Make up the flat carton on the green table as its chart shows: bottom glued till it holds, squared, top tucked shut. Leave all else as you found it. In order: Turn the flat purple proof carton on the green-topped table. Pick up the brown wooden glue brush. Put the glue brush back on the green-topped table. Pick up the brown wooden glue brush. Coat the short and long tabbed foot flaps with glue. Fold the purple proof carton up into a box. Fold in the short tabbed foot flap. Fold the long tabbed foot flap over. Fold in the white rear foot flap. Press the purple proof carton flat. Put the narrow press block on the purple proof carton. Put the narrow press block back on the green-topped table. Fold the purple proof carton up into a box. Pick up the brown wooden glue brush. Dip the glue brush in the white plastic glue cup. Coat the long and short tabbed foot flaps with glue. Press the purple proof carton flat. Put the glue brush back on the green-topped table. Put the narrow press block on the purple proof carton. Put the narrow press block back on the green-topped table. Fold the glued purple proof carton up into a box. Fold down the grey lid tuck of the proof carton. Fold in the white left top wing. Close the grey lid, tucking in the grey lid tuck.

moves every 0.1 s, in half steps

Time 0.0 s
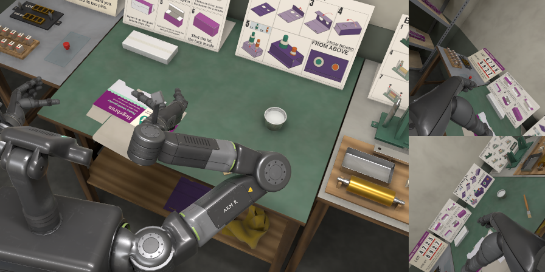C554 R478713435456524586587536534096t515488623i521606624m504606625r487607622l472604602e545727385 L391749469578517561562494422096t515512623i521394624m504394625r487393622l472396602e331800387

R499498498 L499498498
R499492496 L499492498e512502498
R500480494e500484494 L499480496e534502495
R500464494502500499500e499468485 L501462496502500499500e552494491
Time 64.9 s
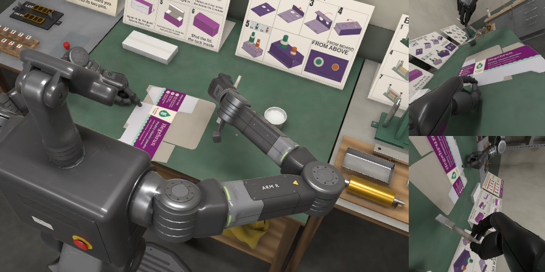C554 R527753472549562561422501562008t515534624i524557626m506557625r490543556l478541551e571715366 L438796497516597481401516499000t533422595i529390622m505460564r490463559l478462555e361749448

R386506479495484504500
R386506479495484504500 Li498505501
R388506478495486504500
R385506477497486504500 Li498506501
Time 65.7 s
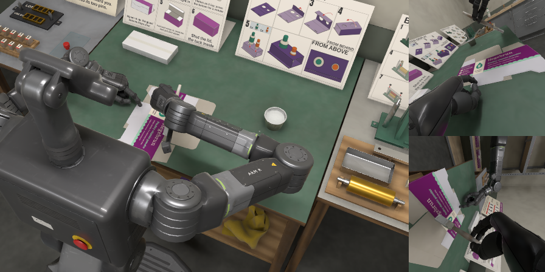C554 R483756464534567566411500546008t514534624i524557626m506557625r490543556l478541551e559724386 L438796497516597481401516499000t533422595i529390620m505460564r490463559l478462555e361749448

R388518484497490504500e435536564 Li499506503
R388522489e424540565
R388528493498496501500 Li498508503
R389534495500498500500 Li498508503
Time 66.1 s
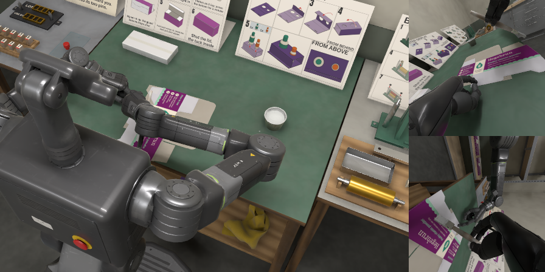C554 R461761463531568566410500543008t514534624i524557626m506557625r490543556l478541551e545732398 L438796497516597480401516499000t533422595i529389621m505460564r490463559l478462555e361749448

R402538498
R420542498
R453546500 Li498508503
R484546503
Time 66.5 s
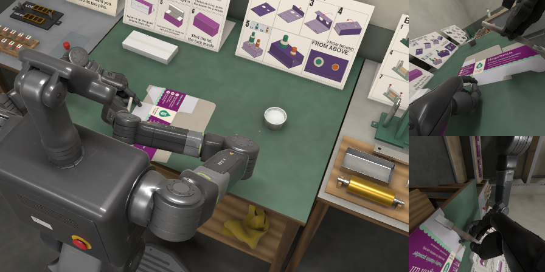C554 R448770463532568566410500543008t514534624i524557626m506557625r490543556l478541551e531740404 L438796497517597480401517499000t533422595i529389621m505460564r490463559l478462555e361749448

R502534504
R504520503
R504510503
R504508503
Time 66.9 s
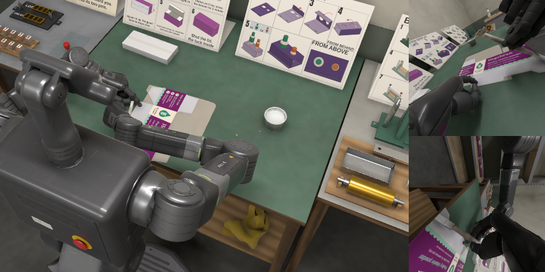C554 R448774464531568566410500543008t514534624i524557625m506557625r490543556l478541551e531742402 L438796497517597481401517499000t533422595i529390622m505460564r490463559l478462555e361749448

R504504505
R505502506
R506498508 Li498508502
R507498510
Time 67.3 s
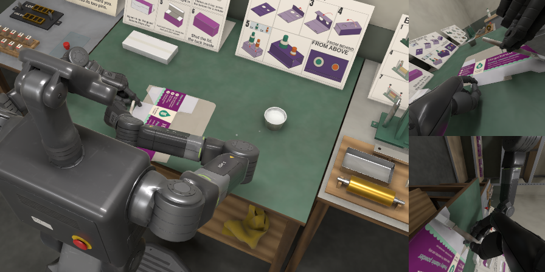C554 R449775465531568566409500543008t514534624i524556625m506557625r490543556l478541551e531742402 L438796497517597480401517499000t533422595i529390621m505460564r490463559l478462555e361749448

R507498510
R506498508
R506498508
R506498508
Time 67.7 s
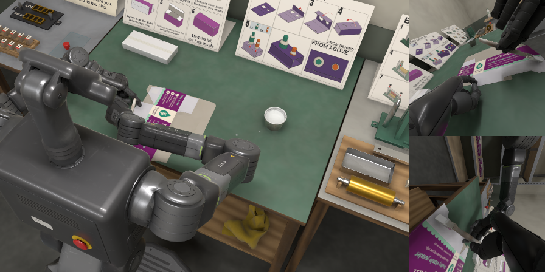C554 R450775467531568566410500543008t514534624i524556625m506557625r490543556l478541551e531742402 L438796497517597481401517499000t533422595i529390621m505460564r490463559l478462555e361749448

R506498508
R506498508t503513496i498492497
R504498509
R504496509
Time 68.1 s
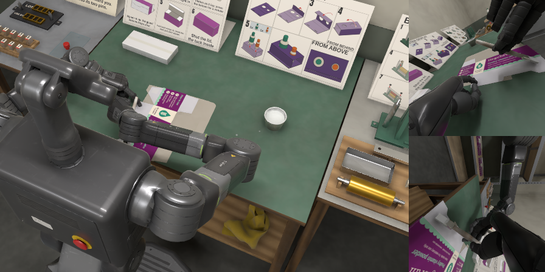C554 R450775469531568566410500543008t515534624i524556625m506557625r490543556l478541551e532741403 L438796497517597481401517499000t533422595i529390621m505460564r490463559l478462555e361749448

R503486505e502486508
R503480501
R502482499
hold
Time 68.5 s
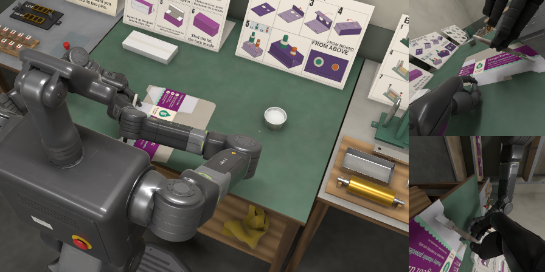C554 R451772469531568566409500542008t515534624i524557625m506557625r490543556l478541551e532739404 L438796497517597481401517499000t533422595i529390621m505460564r490463559l478462555e361749448

hold
hold
hold
hold
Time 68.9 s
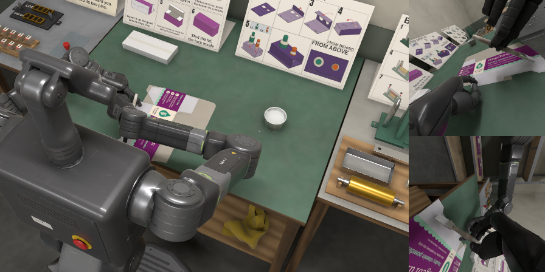C554 R451772469531568566409500543008t515534624i524557625m506557625r490543556l478541551e532739404 L438796497517597481401517499000t533422595i529390621m505460564r490463559l478462555e361749448

R504500498
hold
Li499508503
hold
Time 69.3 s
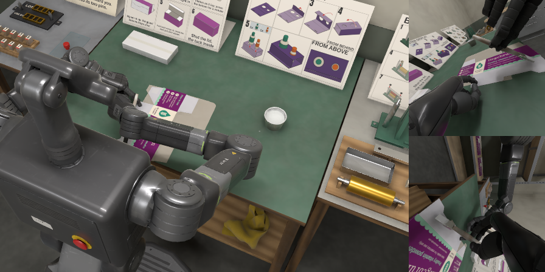C554 R451772469531568566409500543008t515534624i524557625m506557625r490543556l478541551e532739404 L438796497517597481401517499000t533422595i529390621m505460564r490463559l478462555e361749448

hold
hold
Li498508503
hold
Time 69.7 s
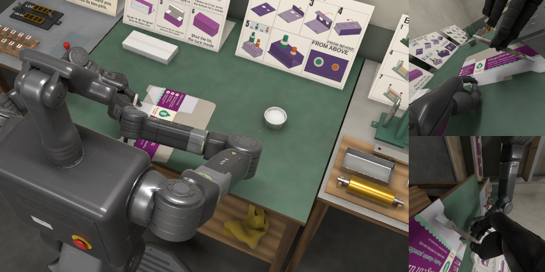C554 R451772469531568566409500543008t515534624i524557625m506557625r490543556l478541551e532739404 L438796497517597481401517498000t533422595i529390622m505460564r490463559l478462555e361749448

R497498493
R490500485
R483502477 Li498507502
R481502474
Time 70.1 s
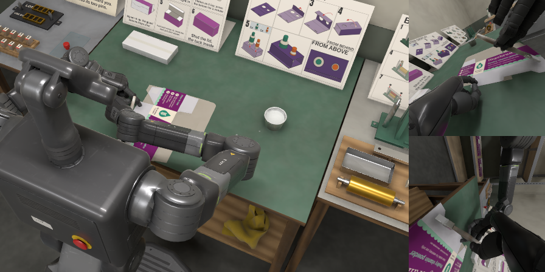C554 R449772467531568566409500542008t515534624i524557625m506557625r490543556l478541551e531740403 L438796497517597480401517499000t533422595i529390622m505460564r490463559l478462555e361749448

R485504478
R492506488
R499510498
R504510503
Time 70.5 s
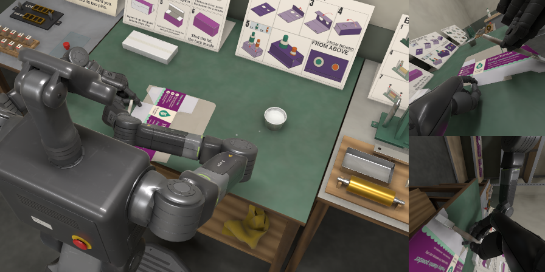C554 R447774465531568566409500543008t515534624i524557625m506557625r490543556l478541551e530742403 L438796497517597481401517499000t533422595i529390621m505460564r490463559l478462555e361749448

R504508503
R504504503
R504500503
R504498505
